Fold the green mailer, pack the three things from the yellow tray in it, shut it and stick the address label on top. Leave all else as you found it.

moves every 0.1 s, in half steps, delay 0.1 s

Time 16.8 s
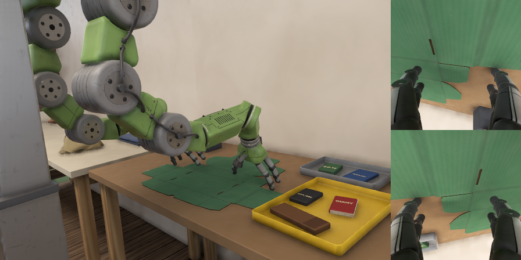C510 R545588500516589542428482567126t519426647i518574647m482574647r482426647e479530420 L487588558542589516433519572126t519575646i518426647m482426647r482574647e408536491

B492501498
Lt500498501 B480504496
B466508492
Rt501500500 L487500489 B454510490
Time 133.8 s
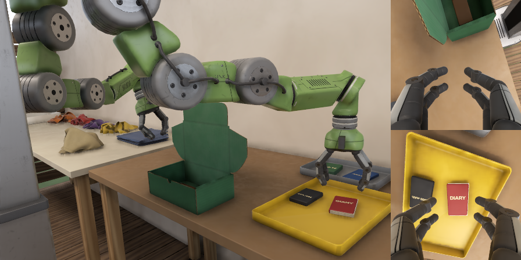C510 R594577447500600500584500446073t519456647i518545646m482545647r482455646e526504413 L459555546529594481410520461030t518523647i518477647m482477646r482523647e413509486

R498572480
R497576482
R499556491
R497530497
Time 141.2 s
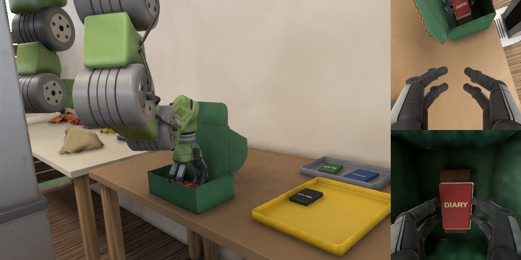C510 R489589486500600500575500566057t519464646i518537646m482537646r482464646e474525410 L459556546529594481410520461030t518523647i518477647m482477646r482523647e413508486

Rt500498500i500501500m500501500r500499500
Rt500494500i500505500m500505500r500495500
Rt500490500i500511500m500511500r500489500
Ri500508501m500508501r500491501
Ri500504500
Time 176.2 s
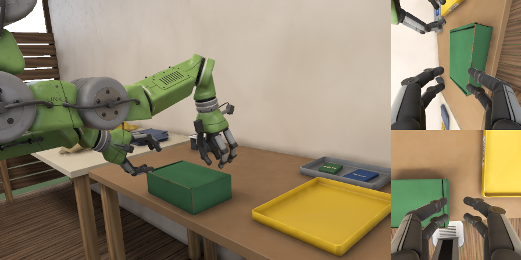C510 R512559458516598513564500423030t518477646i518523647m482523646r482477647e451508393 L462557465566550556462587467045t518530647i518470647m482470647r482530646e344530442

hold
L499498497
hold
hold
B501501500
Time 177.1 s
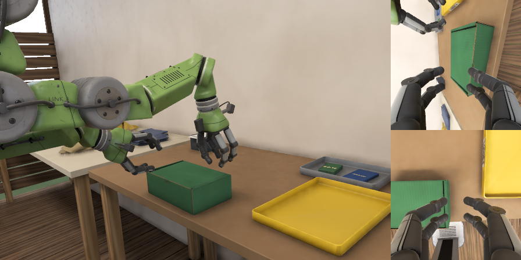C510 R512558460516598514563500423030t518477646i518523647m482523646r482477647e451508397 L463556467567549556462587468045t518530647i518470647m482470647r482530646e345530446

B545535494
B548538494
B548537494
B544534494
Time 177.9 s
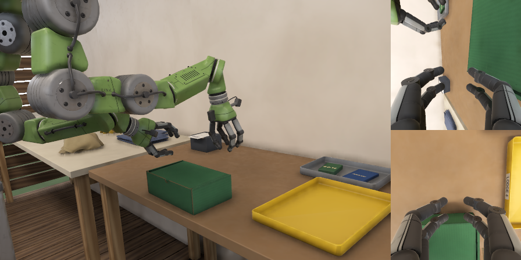C510 R523559500516598512561500421030t518477646i518523647m482523646r482477647e460508436 L474557509568550553461587468045t518530647i518470647m482470647r482530646e355530489

hold
hold
hold
hold
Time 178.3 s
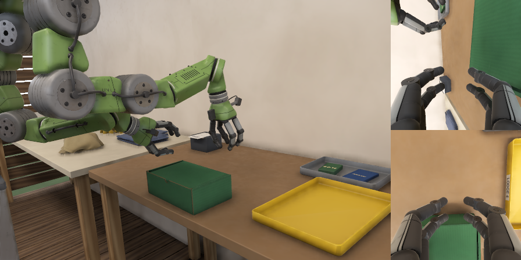C510 R523558500516598513561500421030t518477646i518523647m482523646r482477647e460508437 L474556509568550554461587470045t518530647i518470647m482470647r482530646e356530491

L500502506
hold
hold
hold
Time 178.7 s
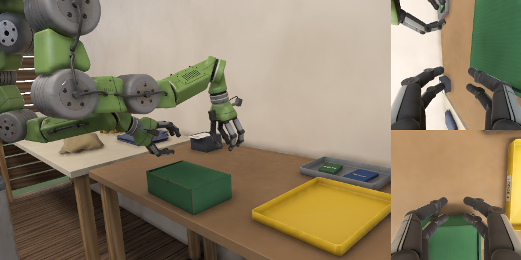C510 R524559501516598512561500421030t518477646i518523647m482523646r482477647e460508438 L475557510568550553461587469045t518530647i518470647m482470647r482530646e356530490

hold
L498500552t500498500i500502500m500502500r500498500
L497502608503498499500t500495500i500505500m500505500r500496500
L495502635503496497500t500495500i500505500m500505500r500496500
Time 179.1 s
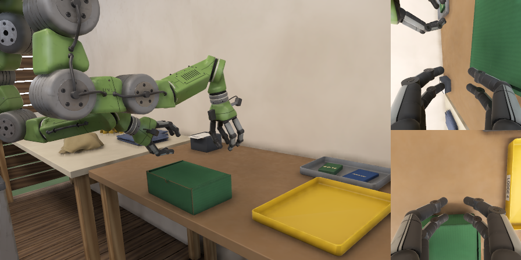C510 R524559500516598512561500421030t518477646i518523647m482523646r482477647e460508438 L474556513568550553461587469044t518530647i518470647m482470647r482530646e355530490

L496500633504496495500t500495500i500505500m500505500r500496500
L496498631t500499500i500502500m500502500r500499500
L494498630503498497500t500492498i500511497m500511497r500489498
L494498632503496497500t500499500i500502500m500501500r500499500
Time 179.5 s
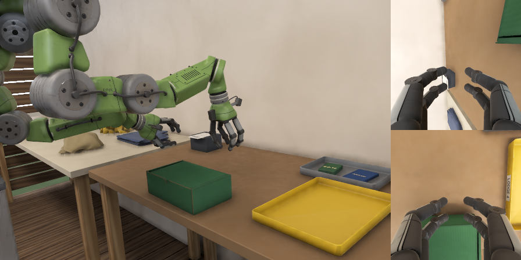C510 R524559501516598512561500421030t518477646i518523647m482523646r482477647e460508438 L474557541568548556463588470033t518524647i518475647m482476647r482525646e358530483

L495500635503496497500t500496499i500506499m500506499r500495499
L495498635503496497500t500503501i500496501m500496501r500503501
L495498635503496497500i500497501r500502501
L496500633503496497500
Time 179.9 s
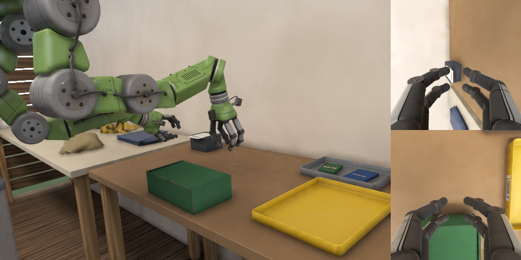C510 R524559500516598512561500421030t518477646i518523647m482523646r482477647e460508438 L474557569568545558465589471024t518521646i518481646m482481646r482521646e370531486

L499504630503496497500
L516524621
L535546608499498502500
L554566588496498505500
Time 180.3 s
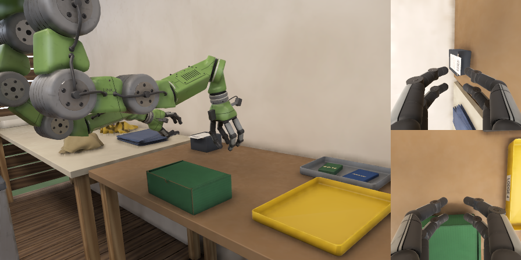C510 R524559500516598512561500421030t518477646i518523647m482523646r482477647e460508437 L475560596568543560468590472030t518523647i518477647m482477646r482523646e383532500

L562572570496498505500
L542548539497498503500
L513516511
hold
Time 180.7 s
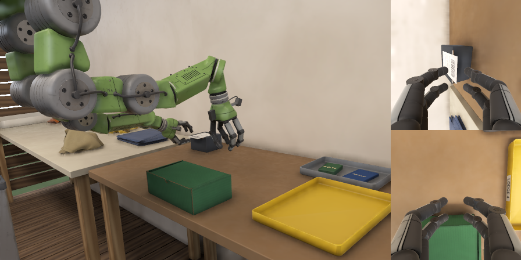C510 R524559501516598512561500421030t518477646i518523647m482523646r482477647e460508437 L486573612566546559465589469030t518523647i518477647m482477646r482523646e396529516

hold
hold
hold
L504500501
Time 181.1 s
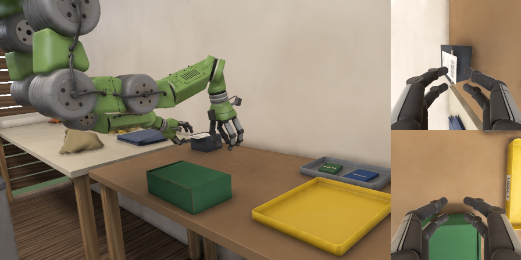C510 R523559500516598512561500421030t518477646i518523647m482523646r482477647e460508437 L486573611566547559465589469030t518523647i518477647m482477646r482523646e396529516

L504500501
L500498500
hold
hold
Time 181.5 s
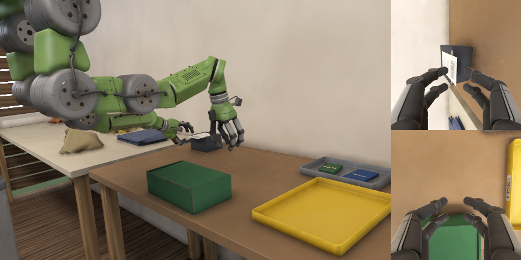C510 R524559501516598512561500421030t518477646i518523647m482523646r482477647e460508437 L487574612566547559465588469030t518523647i518477647m482477646r482523646e396529516

hold
L508504507
L519508514
L523510520
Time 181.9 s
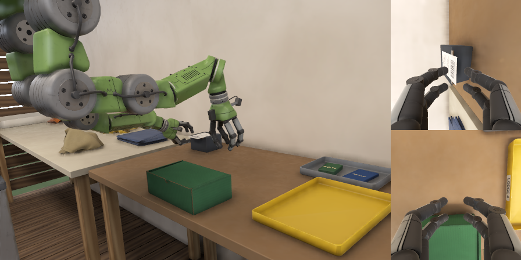C510 R524559500516598512561500421030t518477646i518523647m482523646r482477647e460508437 L487574612566547559465588469030t518523647i518477647m482477646r482523646e397529517

L523510520
L522510517
L519508514500502500500
L510502509
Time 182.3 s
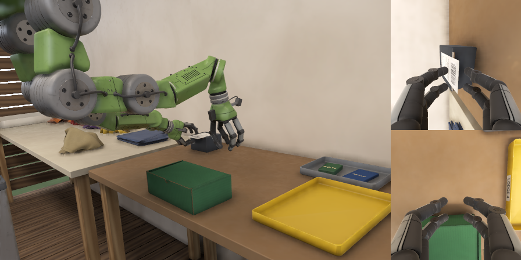C510 R524559501516598512561500421030t518477646i518523647m482523646r482477647e460508437 L492577617566547559465588469030t518523647i518477647m482477646r482523646e402526523

L503498503
hold
hold
hold
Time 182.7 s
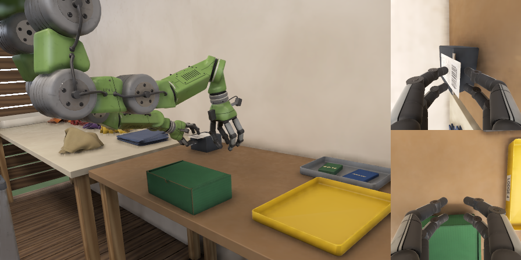C510 R524559501516598512561500421030t518477646i518523647m482523646r482477647e460508437 L494577618566547559465588469030t518523647i518477647m482477646r482523647e404525525

hold
L497498497
hold
hold
L499496497
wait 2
Lt500495500i500505500m500504500r500495500
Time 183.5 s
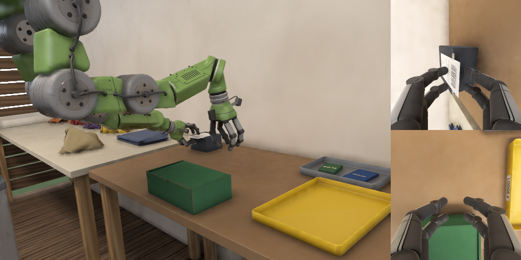C510 R524559501516598512561500421030t518477646i518523647m482523646r482477647e460508437 L494577618566547559465588469030t518523647i518477647m482477646r482523646e404525525

hold
Lt500495500i500505500m500504500r500495500
Lt500495500i500505500m500504500r500495500
Lt500495500i500505500m500504500r500495500
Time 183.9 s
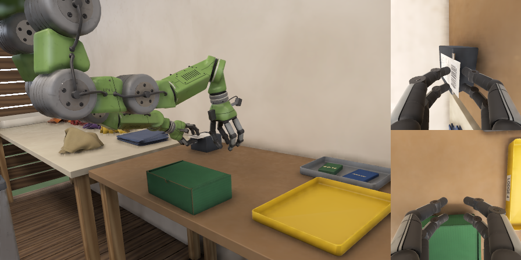C510 R524559501516598512561500421030t518477646i518523647m482523646r482477647e460508437 L494577618566547559465588469019t518518647i518482647m482481646r482518647e404525525

Lt500495500i500505500m500504500r500495500
Lt500495500i500505500m500504500r500495500
Lt500495500i500505500m500504500r500495500
Lt500495500i500505500m500504500r500495500
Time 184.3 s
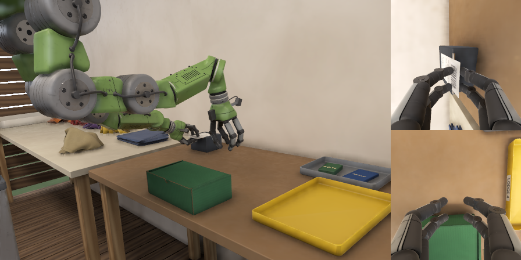C510 R524559501516598512561500421030t518477646i518523647m482523646r482477647e460508437 L494577618566547559465588469007t518511647i518488647m482486646r482512647e404525525

Lt500495500i500506500m500504500r500495500
Lt500495500i500506500m500504500r500495500
Li500501499m500504500r500496500
Lt500499499m500505500r500497500
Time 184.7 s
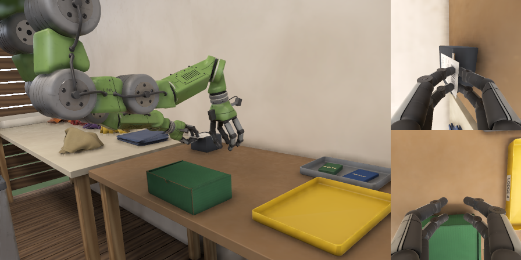C510 R524559501516598512561500421030t518477646i518523647m482523646r482477647e460508437 L494577618566547559465588469000t518507648i518491648m482490647r482507647e404525525

Lt500494497i500511495m500507497r500492496
Lt500483491i500528486m500522488r500477487
Lt500474484i500539474m500534476r500464474
Lt500471481i500542469m500538472r500461470
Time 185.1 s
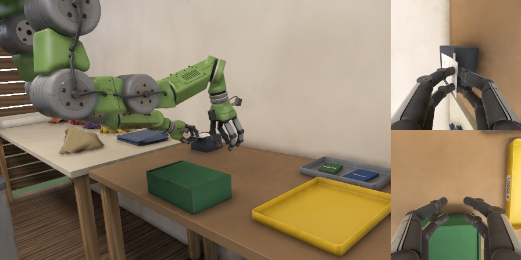C510 R524559501516598512561500421030t518477646i518523647m482523646r482477647e460508437 L494577618566546559465589469000t518505646i518492647m482492646r482505646e404525525

Lm500537473r500462471
L494498494m500536474r500463472
L487486488i500541471
L481472481i500541470
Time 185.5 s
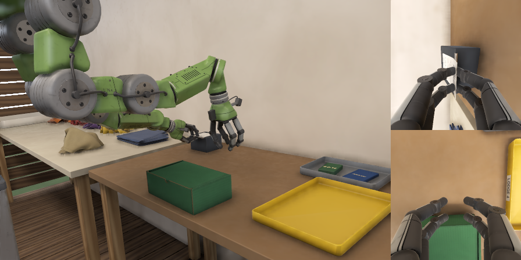C510 R524559501516598512561500421030t518477646i518523647m482523646r482477647e460508437 L494576618567546559465589469000t518503646i518493646m482493645r482503645e404525525

L479460481503500499500
L476446478506500495500
L469436471509500490500
L468430463510500488500
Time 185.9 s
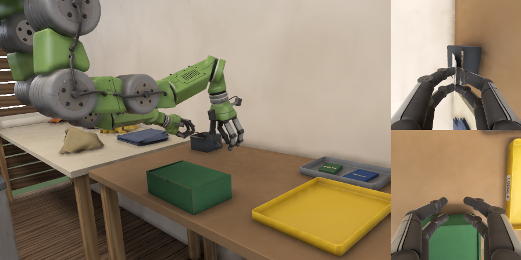C510 R524559500516598512561500421030t518477646i518523647m482523646r482477647e460508437 L489567613567544560467590471000t518503646i518494646m482493645r482503645e398527519

L471432451510500488500
L481444427509500490500
L496466394506502494500
L509482373
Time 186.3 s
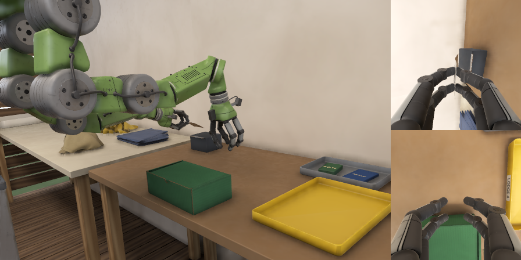C510 R524559501516598512561500421030t518477646i518523647m482523646r482477647e460508437 L483554601570535562473594477000t518503646i518494646m482493645r482503645e389531507

L514490364501502498500
L516494364
L516496364501502498500
L516496364501504498500
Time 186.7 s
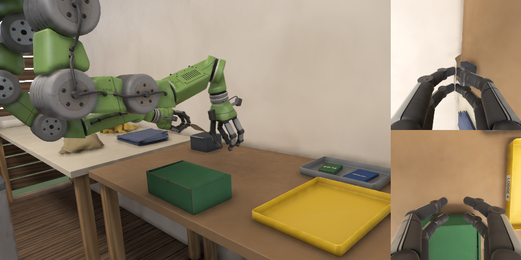C510 R524559500516598512561500421030t518477646i518523647m482523646r482477647e460508438 L486552573571535562474594477000t518503646i518494646m482493645r482503645e379532492

L516496364
L516496364
L514496364500504500500
L514494364
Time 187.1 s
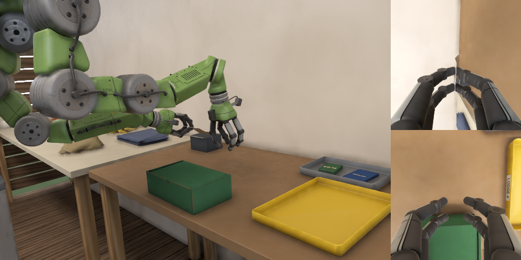C510 R524559500516598512561500421030t518477646i518523647m482523646r482477647e460508438 L489551546571534561474594478000t518503646i518494646m482493645r482503645e370533487

L514496362
L513498393
L507500445500502500500
hold
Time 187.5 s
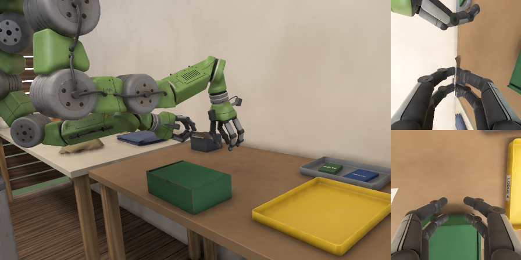C510 R524559500516598512561500421030t518477646i518523647m482523646r482477647e460508438 L491550522572534560474594478000t518503646i518494646m482493645r482503645e369534488

L499500496
hold
B497498500
B488491500
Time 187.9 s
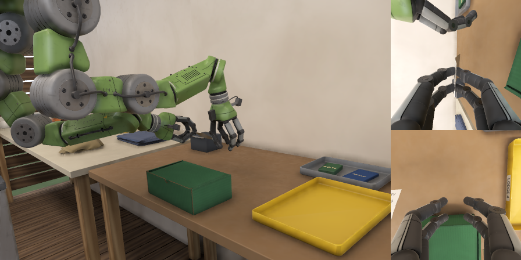C510 R524559500516598512561500421030t518477646i518523647m482523646r482477647e460508438 L491550521572534560473594478000t518503646i518494646m482493645r482503645e369534488

B476482500
B465473500
B457468500
B454465500
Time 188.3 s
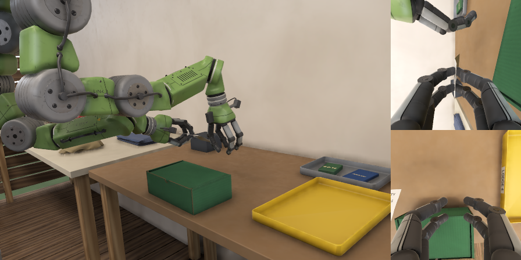C510 R520559488516598512561500421030t518477646i518523647m482523646r482477647e457508426 L488551508573534560473594478000t518503646i518494646m482493645r482503645e366534477

B455466500
B460470500
B470477501
B482486501
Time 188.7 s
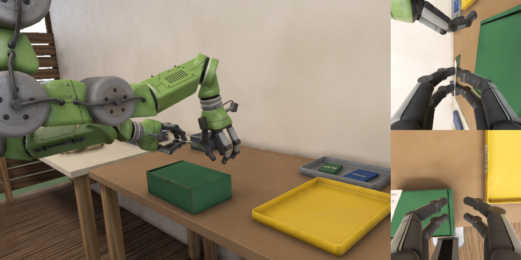C510 R515559464516598513561500421030t518477646i518523647m482523646r482477647e452508404 L483550484573534560474594479000t518503646i518494646m482493645r482503645e361534454

hold
hold
hold
hold
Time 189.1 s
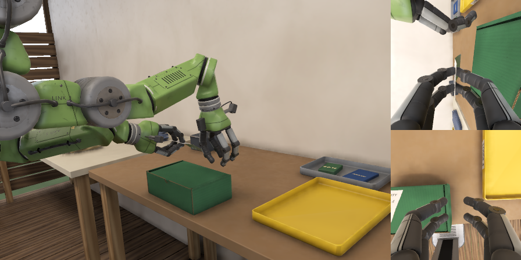C510 R514559462516598512561500421030t518477646i518523647m482523646r482477647e451508399 L482550482572534560474594478000t518503646i518494646m482493645r482503645e359534448

hold
hold
Rt500497500i500503500m500503500r500497500 L499516496
R496500507 L503540503
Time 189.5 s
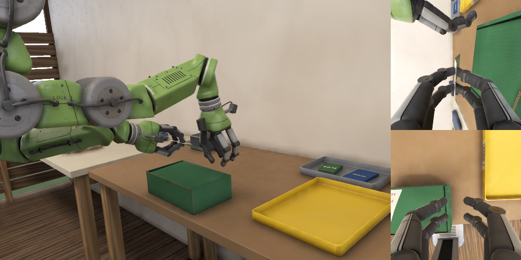C510 R514559461516598513561500421030t518477646i518523647m482523646r482477647e451508399 L482550482573534560474594479000t518503646i518494646m482493645r482503645e359534449

R484506545500498500500r500498500 L504550508499500502500
R469512585 L501546504496500505500
R459514602500496500500 L497536501488498511500i500540471m500537473r500464473
R455512601 L492528498481498521500
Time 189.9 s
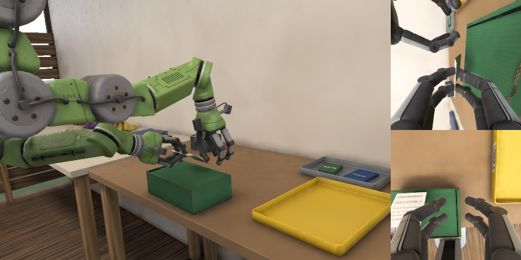C510 R510561473516598512562500421035t518474647i518526647m482526646r482474647e452507404 L483561483571537559471593477000t518503646i518494646m482493645r482503645e361536448

R455516595501496498500 L493522496479500527500
R456522585 L495518494476502528500
R462534561 L497516495474500530500
R468542536 L499514497476500528500
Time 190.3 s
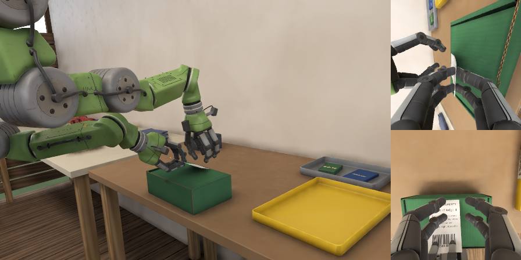C510 R501565492516598512564499423036t518474647i518526647m482526646r482474647e452504417 L482566482562558552455581463000t518503646i518494646m482493645r482503645e365533448

R481540515 L499508497486500517500
R491530503 L499500497494500506500
R499522497
R499520496
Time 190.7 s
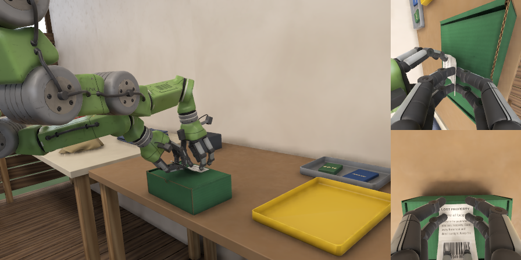C510 R498572496516598513564500423036t518474647i518526647m482526646r482475646e451506420 L481568482556569546447572456000t518503646i518494646m482493645r482503645e369531449

R500522494
L499498497
Rm500499501
Rm500499502r500498502
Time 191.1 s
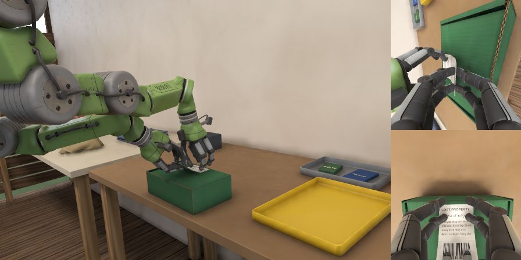C510 R498573496516598513564500423036t518474647i518526647m482527645r482475645e452506421 L481568482555569546447572455000t518503646i518494646m482493645r482503645e370531449

R499520496500500500500 Lt500480488i500532480m500530481r500471481
Lt500493497i500512495m500511495r500489495
Rr500498502 L499496497t500501500i500499500m500499500r500501500
L499494497t500501500m500499500
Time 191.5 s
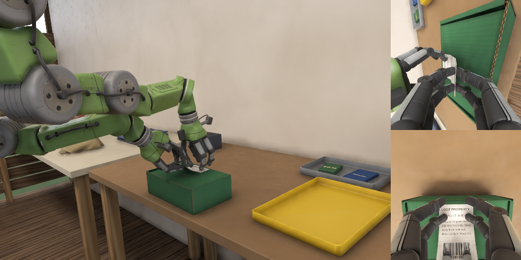C510 R498572496516598513564500423036t518474647i518526647m482526646r482475646e452505421 L481568482555569546447572455000t518504646i518493647m482492646r482504646e370531449

L499496497t500502499i500499499m500499499r500502499
L499496497t500502499i500498499m500498499r500502499
Rm500499502r500497502 L497496495t500506499i500495500m500494500r500506499
L489494488t500513500i500489500m500488501r500514500
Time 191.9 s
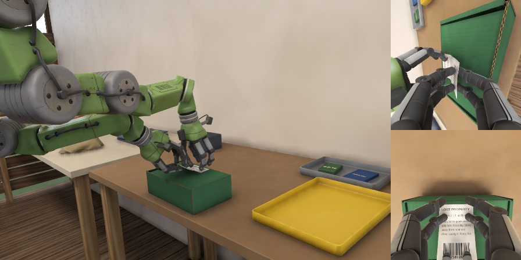C510 R498572496516598513564500423036t518474647i518526647m482526646r482475646e452505421 L481568482555569546447572455001t518508646i518491646m482490645r482507646e370531449

L482496484t501519499i500485500m500483501r500520499
L476496478t501519498i500487500r500520498
R498522493m500502502r500496503 L472496475t501515498m500493500r500517498
Rm500504502 L472496476m500499501
